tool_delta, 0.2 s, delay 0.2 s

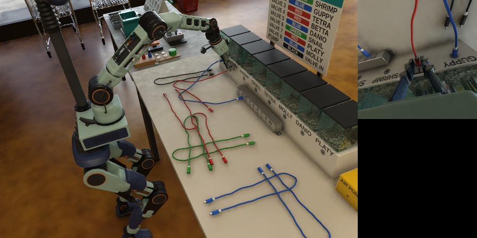R 189 823 1427, 37 92 13, -34 0 94, 22. Base. Camera 929, -7 63 77, 99 10 0

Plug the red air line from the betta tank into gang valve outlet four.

R541463452511500528508
